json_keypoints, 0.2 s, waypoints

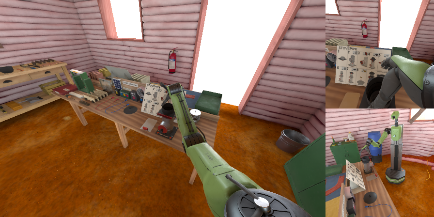R 720 -364 310, 44 23 -87, 47 -88 1, 96, tips 15 -20 119, 21 113 119, 4 114 121, -13 115 118. Base. Head -26 36. Camera 129 -38 732, 73 -35 -59, -43 -90 0
{"arm": {"points": [667.1, -391.7, 414.2, 692.5, -313.1, 309.6, 747.0, -415.4, 310.2], "thumb": [15.2, -19.9, 118.5], "index": [21.2, 113.5, 119.4], "middle": [3.8, 113.7, 120.8], "ring": [-12.9, 114.7, 117.6]}, "base": [0.0, 0.0, 0.000], "head": [-0.448, 0.630]}

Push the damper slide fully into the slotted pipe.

{"arm": {"points": [666.6, -391.9, 414.1, 692.7, -313.4, 309.7, 747.4, -415.0, 310.8], "thumb": [14.8, -20.6, 118.1], "index": [21.0, 113.8, 119.2], "middle": [3.8, 113.5, 120.8], "ring": [-13.0, 115.4, 117.3]}, "base": [5.1, 0.0, 0.015]}
